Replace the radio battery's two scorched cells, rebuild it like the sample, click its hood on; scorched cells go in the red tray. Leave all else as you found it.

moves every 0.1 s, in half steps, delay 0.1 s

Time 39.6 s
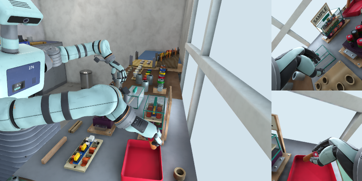C521 R513581349525587543586500449013t513526604i520552605m505551605e409550327 L475572458500600500402500518026t512480605i520442606m505441605e428537534

hold
hold
hold
R495496503
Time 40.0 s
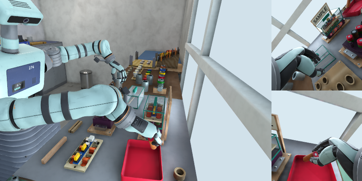C521 R513581349525587543586500449013t513526604i520552605m505551605e408550327 L475572458500600500402500518026t512480605i520442606m505441605e428537534

hold
hold
hold
hold
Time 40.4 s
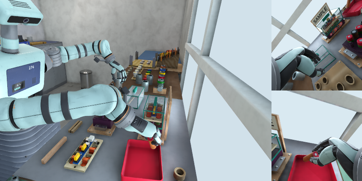C521 R513581349525587543586500449013t513526604i520552605m505551605e408550326 L475572458500600500402500518026t512480605i520442606m505441605e428537534

hold
hold
hold
Rt501515495m501495498
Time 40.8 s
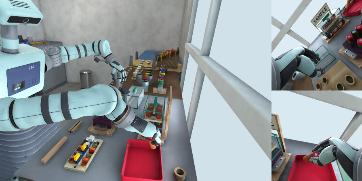C521 R513581349525587543586500449013t513526604i520552605m505551605e408550326 L475572458500600500402500518026t512480605i520442606m505441605e428537534

hold
hold
hold
hold
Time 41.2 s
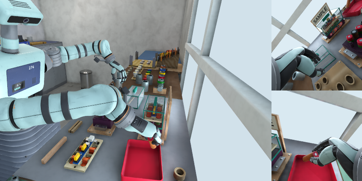C521 R513581349525587543586500449013t512526604i520552605m506552605e408550326 L475572458500600500402500518026t512480605i520442606m505441605e428537534

hold
hold
hold
hold
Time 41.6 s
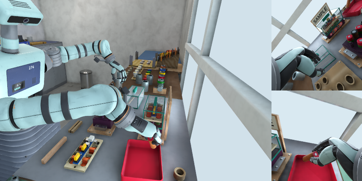C521 R513581349525587543586500449013t512526604i520552605m506552605e408550327 L475572458500600500402500518026t512480605i520442606m505441605e428537534

hold
hold
Rt503514495
hold
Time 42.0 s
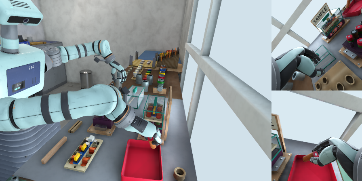C521 R513581349525587543586500449013t512526604i520552605m506552605e408550326 L475572458500600500402500518026t512480605i520442606m505441605e428537534

hold
hold
hold
hold
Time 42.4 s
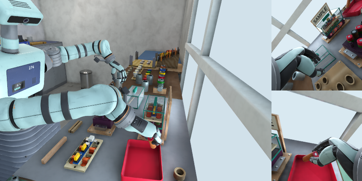C521 R513581349525587543586500449013t513526604i520552605m506552605e408550326 L475572458500600500402500518026t512480605i520442606m505441605e428537534

hold
hold
R500510500t502513496i498491497m499495498
R502524500t501511497i498492497m499496499
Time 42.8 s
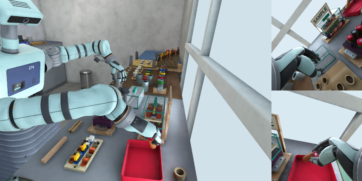C521 R513581349526587543586500449013t513526604i520552605m506551605e408550326 L475572458500600500402500518026t512480605i520442606m505441605e428537534

R500532500t501510497i498493497
R498534499t501509498i498494498m500497499
R492532494t501509498i499494498m500498499
R489524488t501508498
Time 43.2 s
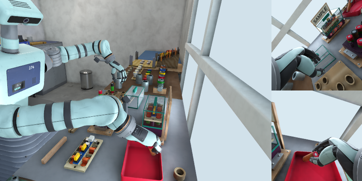C521 R514589349525587543586500449014t513525604i519552605m505551605e409554327 L475572458500600500402500518026t512480605i520442606m505441605e428537534

R486518483i499495498
R483516481
R485520481t501507498i499495499
R488524482
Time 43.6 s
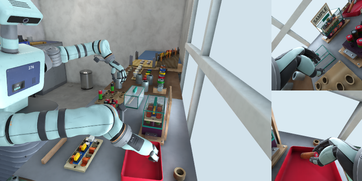C521 R511593345526587543586500449014t513525604i519552605m505552605e406556324 L475572458500600500402500518026t512480605i520442606m505441605e428537534

R489524486
R489524488
R492518492
R495510497t500508498
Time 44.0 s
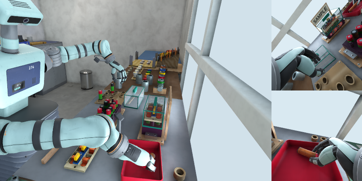C521 R509600341526586543586500449015t514525605i520552605m505552606e404560322 L475572458500600500402500518026t512480605i520442606m505441605e428537534

R496502499
R496498501
hold
hold
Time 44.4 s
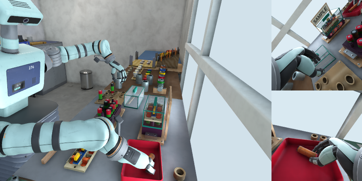C521 R509601341526587543586500449015t514525605i520552605m505552606e404560322 L475572458500600500402500518026t512480605i520442606m505441605e428537534

hold
hold
Rt499504499i500498499m500498499
Rt501500500i500499500m500499500
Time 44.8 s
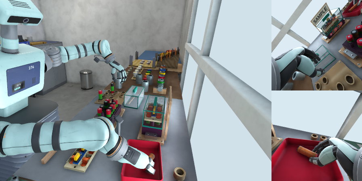C521 R509600341526587543586500449015t514525605i520552605m505552606e404560322 L475572458500600500402500518026t512480605i520442606m505441605e428537534

Rt500499500i500501500m500501500
R496492501t500499500i500502500m500502500
R495474497t500498500i500503500m500503500
R493454496t500497500i500503500m500503500
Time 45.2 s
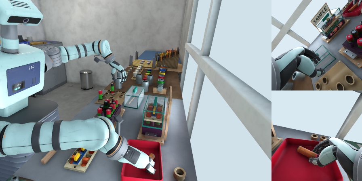C521 R509599341525587543586500449020t514522605i520554605m505555606e403559322 L475572458500600500402500518026t512480605i520442606m505441605e428537534

R482432502499498502500i500504500m500505500e496476493
R470418513495496503500t499498500m500503500e491464486
R451428538489492505500m500502499
R435448563481488507500t499500500
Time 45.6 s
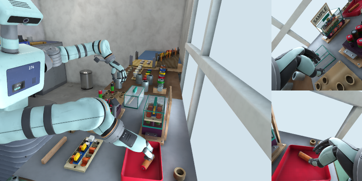C521 R505585343523588541587500451026t513520605i520558605m505558606e402553319 L475572458500600500402500518026t512480605i520442606m505441605e428537534

R429460574479484509500
R428466580479484509500
R432470586478484509500
R439472590478484511500
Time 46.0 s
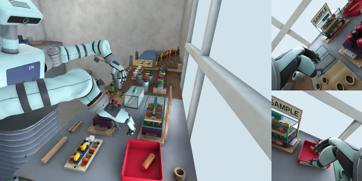C521 R490578359515595528592497461026t513520605i520558605m505559605e398544315 L475572458500600500402500518026t512480605i520442606m505441605e428537534

R449478596482486510500
R456484603483486508500
R467490606483488508500
R476494608485490506500
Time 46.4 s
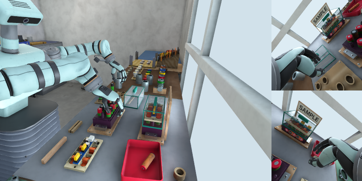C521 R479574379507599515596498471026t513520605i520558605m505559605e403536321 L475572458500600500402500518026t512480605i520442606m505441605e428537534

R482498609487490505500
R486500608489490505500
R489500603489490505500e542492585
R491504593489492505500e536498584
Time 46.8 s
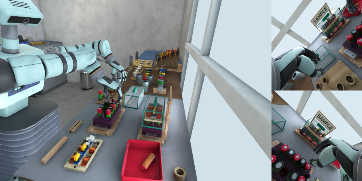C521 R476574403502600505598499478026t513520605i520558605m505559605e413530338 L475572458500600500402500518026t512480605i520442606m505441605e428537534

R492516563493494504500
R492526535
R495524514500498500500
R498516500
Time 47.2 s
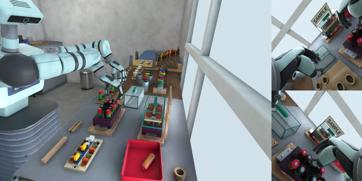C521 R475579415499600500598501482026t513520605i520558605m505559605e419531351 L475572459500600500402500518026t512480605i520442606m505441605e428537534

R498506499
hold
hold
hold
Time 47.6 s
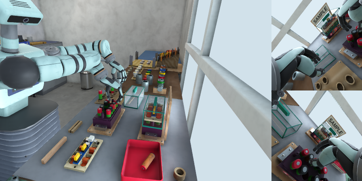C521 R475581416499600500598501482026t513520605i520558605m505559605e419532352 L475572458500600500402500518026t512480605i520442606m505441605e428537534

hold
hold
R499498496
hold
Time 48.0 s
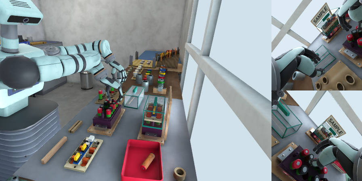C521 R475581415499600500598501482026t513520605i520558605m505559605e419532351 L475572458500600500402500518026t512480605i520442606m505441605e428537534

hold
hold
hold
hold
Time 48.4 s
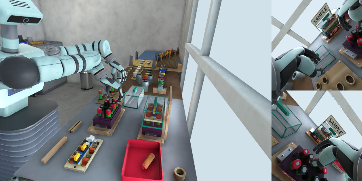C521 R475581415499600500598501482026t513520605i520558605m505559605e419532351 L475572458500600500402500518026t512480605i520442606m505441605e428537534

hold
hold
hold
hold
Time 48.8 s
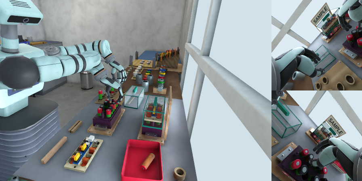C521 R475581415499600500598501482026t513520605i520558605m505559605e419532351 L475572458500600500402500518026t512480605i520442606m505441605e428537534

hold
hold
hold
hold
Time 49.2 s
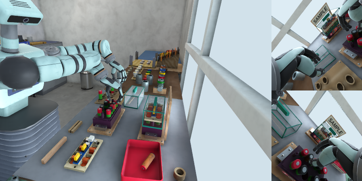C521 R475581415499600500598501482026t513520605i520558605m505559605e419532351 L475572458500600500402500518026t512480605i520442606m505441605e428537534

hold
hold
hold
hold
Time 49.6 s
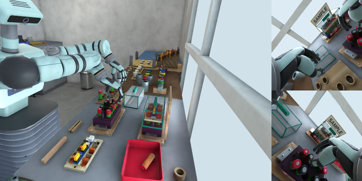C521 R475581415499600500598501482026t513520605i520558605m505559605e419532351 L475572458500600500402500518026t512480605i520442606m505441605e428537534

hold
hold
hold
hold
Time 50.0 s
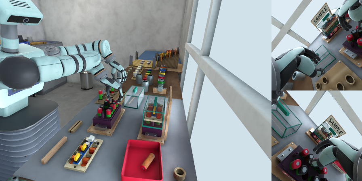C521 R475581415499600500598501482026t513520605i520558605m505559605e419532351 L475572458500600500402500518026t512480605i520442606m505441605e428537534

R497510497
R495520497500500498500
R496520499
R498514499
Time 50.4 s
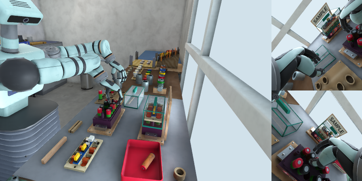C521 R475584415500600500598500482026t513520605i520558605m505559605e419533351 L475572458500600500402500518026t512480605i520442606m505441605e428537534

hold
hold
hold
hold
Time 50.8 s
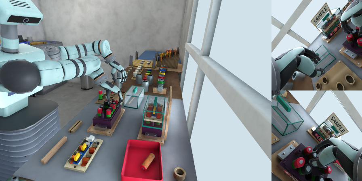C521 R475585415500600500598500482026t513520605i520558605m505559605e420534351 L475572458500600500402500518026t512480605i520442606m505441605e428537534

R498498499
hold
hold
R498498499t500506500i500495500m500495500
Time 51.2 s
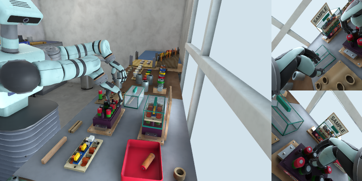C521 R475586415500600500598500482026t513520605i520558605m505559605e420535351 L475572458500600500402500518026t512480605i520442606m505441605e428537534

R498500500
R498500500t500506500i500495500
R498500499t500501500i500495500m500495500
Ri500495500m500495500
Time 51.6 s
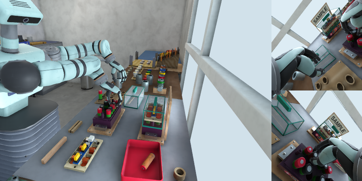C521 R475586415500600500598500482017t513524605i520554605m505554605e420535351 L475572458500600500402500518026t512480605i520442606m505441605e428537534

Ri500500499m500495500
Rt501508498i499497499m500499499
Rt501517495i499494498m500496498
Rt502522492i499491497m500494496
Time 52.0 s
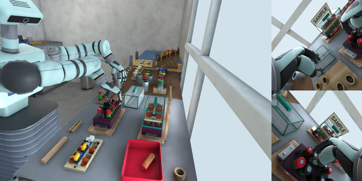C521 R475586415500600500598500482015t513524605i520552605m505552605e420535351 L475572458500600500402500518026t512480605i520442606m505441605e428537534

R498498499t502517494i499492497m500494497
Rt502516495
R498496499
R498488499
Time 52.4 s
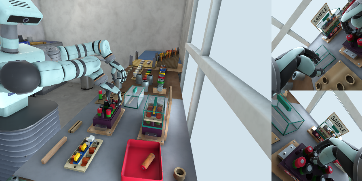C521 R475586415500600500598500482013t512526604i521552605m506552605e420535351 L475572458500600500402500518026t512480605i520442606m505441605e428537534

R498478499
R498468499t502517494m499493497
R496464499t502519493i498491497
R496460499t503521492i498490497m499491496
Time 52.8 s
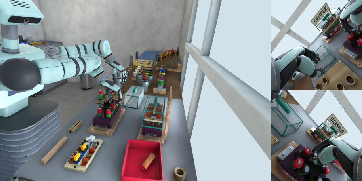C521 R475583415500600500598500482013t512526604i521552605m505552605e419533351 L475573458500600500402500518026t512480605i520442606m505441605e428537534

R498462499t503521492i498489497
R498472499t503521492i498488496m500490496
R498480499
hold
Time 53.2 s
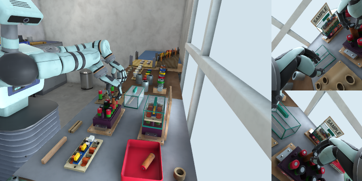C521 R475577415500600500598500482013t513527604i521552606m505552605e419530351 L475572458500600500402500518026t512480605i520442606m505441605e428537534

hold
hold
R498498499
hold
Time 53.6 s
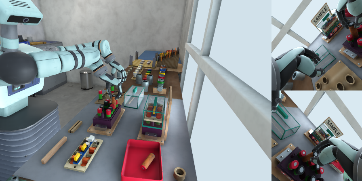C521 R475577415500600500598500482012t513527604i521552605m506552605e419529351 L475572458500600500402500518026t512480605i520442606m505441605e428537534

hold
hold
hold
hold
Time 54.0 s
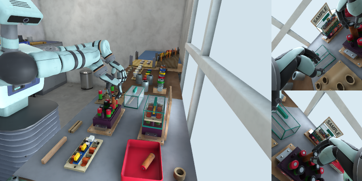C521 R475577415500600500598500482012t513527604i521552605m506552605e419529351 L475572458500600500402500518026t512480605i520442606m505441605e428537534

hold
R498478499 L491498514500504500500t500499500
R498458499t503519493i497489496m499491496 L483498531500506500500
R496436493t503518494i497490496m499492496e493478497 L474500553500508500500
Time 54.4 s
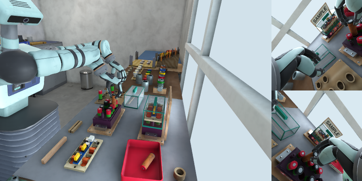C521 R475574415500600500598500482012t513527604i521552605m506552605e418528352 L474573461500600500402500520026t512480605i520442606m505441605e427537535

R497430480502502500500t503517494 L467504569500512500500
R502452448507506496500t502516495i498490497m500493497 L463506579500514500500
R507478414513510495500 L461508581500512500500
R506496396515510494500m500494497 L464512574500512500500
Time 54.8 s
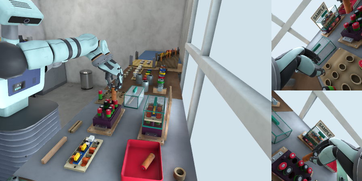C521 R476563405502600505597499478013t514526605i520552606m505551605e414524342 L466575479500600499404501529026t512480605i520442606m505441605e407534551

R508502393515510494500t501516495i498491497 L470516565502510501500
R513504398513510495500 L479522544502506501500
R520504401513510495500 L489528523500504500500
R531508406517512494500e470540450 L494522510
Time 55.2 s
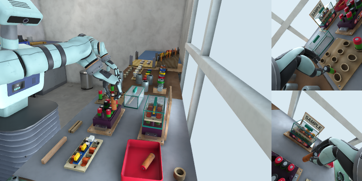C521 R478564385507599515596498471013t513526605i520552606m505551605e407528329 L462579489500600500406500534026t512480605i520442606m505441605e395529556

R543510412519514493500e479544464 L496512501
R555514419519514492500 L498504499
R566516431521516491500
R575520443522516491500
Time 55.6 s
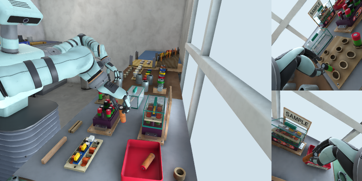C521 R490567367514595528592498461013t513526605i520552606m505551605e402536320 L462582489500600500406500535026t512480605i520442606m505441605e394529556

R579522451522514491500 L498498500
R574526458521514491500
R566530466518514490500
R542536480511510493500
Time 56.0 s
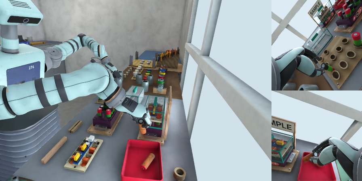C521 R507573357522588541587500451013t513526605i520552606m505551605e406545324 L462582489500600500406500535026t512480605i520442606m505441605e394529556

R519536492
R506526499t500515495i499491497m500494498
R500514500
hold
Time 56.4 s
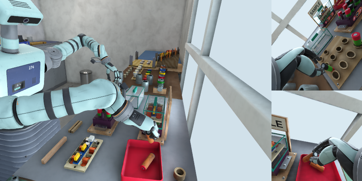C521 R512580355525587543586500449013t513526605i520552606m505552605e408550327 L462582489500600500406500535026t512480605i520442606m505441605e394529556

R496498501
hold
hold
hold
